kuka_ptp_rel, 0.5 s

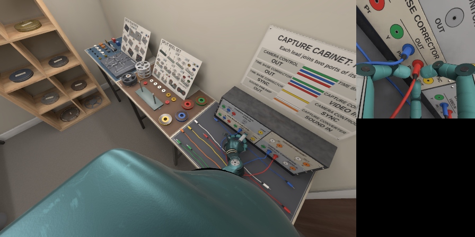R joints 12 -1 92 54 -52 7, 588 -12 917, 98 -7 -18, 3 -87 49, 20, tips 0 -19 135, 15 9 135, -16 9 135. Torso joints 732. Base. Camera 82 48 1614, 40 37 -84, 68 -73 0

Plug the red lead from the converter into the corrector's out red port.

PTP_REL {A1 -0.24, A2 1.40, A3 -1.69, A4 0.05, A5 0.34, A6 -0.08}
GRIP(12.3)
SET_thumb({thumb_x 0.0, thumb_y -0.9, thumb_z 3.3})
SET_index({index_x 1.8, index_y 1.8, index_z 4.6})
SET_middle({middle_x -4.5, middle_y 3.3, middle_z 4.7})
